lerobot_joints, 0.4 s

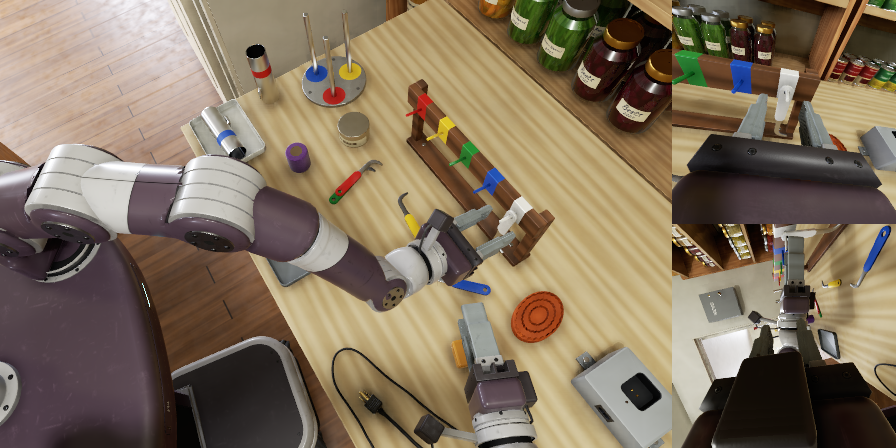R joints 21 65 -4 86 -100 -84 122, 568 -154 213, 28 94 -18, -4 -17 -98, 35. L joints -30 68 9 72 48 -53 156, 693 -25 148, 96 13 -23, 13 -99 0, 46. Torso joints 779. Camera 398 -247 831, 8 44 -89, 92 -38 -10
{"right_j1.pos": 21.5, "right_j2.pos": 65.4, "right_j3.pos": -4.2, "right_j4.pos": 86.0, "right_j5.pos": -99.8, "right_j6.pos": -84.0, "right_j7.pos": 122.3, "right_grip.pos": 38, "left_j1.pos": -30.1, "left_j2.pos": 67.7, "left_j3.pos": 9.2, "left_j4.pos": 71.8, "left_j5.pos": 47.9, "left_j6.pos": -53.2, "left_j7.pos": 156.4, "left_grip.pos": 49, "t1.pos": 779.4}

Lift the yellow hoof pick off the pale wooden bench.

{"right_j1.pos": 20.5, "right_j2.pos": 66.0, "right_j3.pos": -4.5, "right_j4.pos": 84.7, "right_j5.pos": -100.6, "right_j6.pos": -83.9, "right_j7.pos": 121.1, "right_grip.pos": 38, "left_j1.pos": -29.2, "left_j2.pos": 56.2, "left_j3.pos": 20.7, "left_j4.pos": 89.2, "left_j5.pos": 26.8, "left_j6.pos": -72.3, "left_j7.pos": 163.2, "left_grip.pos": 42, "t1.pos": 779.3}
